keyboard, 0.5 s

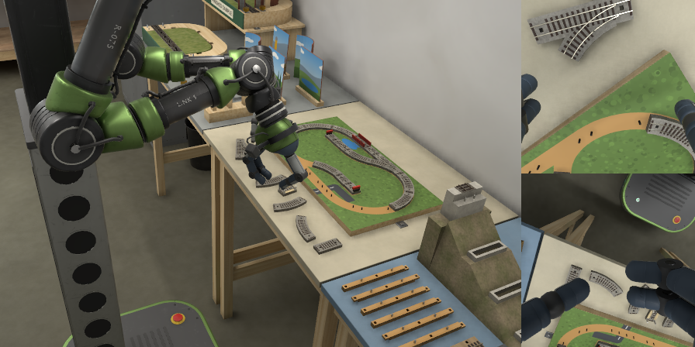R 52 616 885, 0 100 0, -82 0 57, 28, tips 0 -23 129, 12 22 131, -12 22 131. L 43 739 1354, 1 100 0, 31 -1 95, 119, tips 0 68 145, 12 -68 147, -12 -67 147. Base. Camera 1663, 2 55 83, 100 -4 0

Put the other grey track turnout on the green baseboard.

R> x1 L> a49 f23 s10 q11 x1
